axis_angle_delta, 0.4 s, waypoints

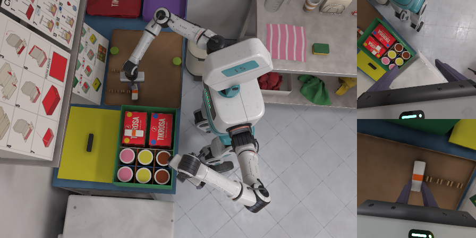R 475 -287 20, 0 1 -100, 98 -20 0, 34. L 337 330 494, 0 0 -100, -64 77 0, 128. Base. Camera 434 482 1836, -9 -28 -96, -98 22 3

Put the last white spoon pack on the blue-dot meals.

right position: -0.6 3.2 13.7; rotation: 0.01 0.15 0.99 1.2; gripper: 3.0
left position: 0.0 0.0 0.0
base: 0.0 0.0 0.0
